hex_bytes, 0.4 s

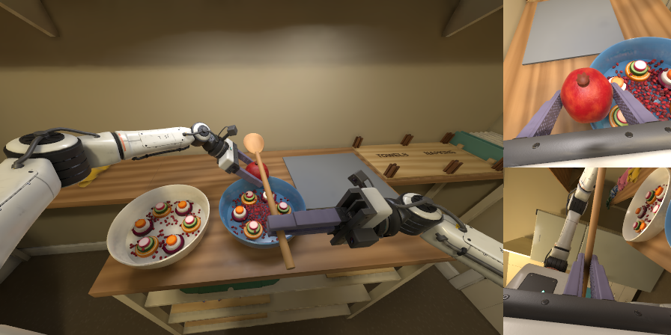R 39 258 167, -99 0 -10, -2 99 15, 11. L 22 416 490, 71 70 9, 12 0 -99, 90. Base. Head 15 38. Camera 1338, 0 61 79, 100 0 0

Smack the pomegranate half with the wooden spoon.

800800800800800800FFD7B37FF84A80080080031F800800800800800
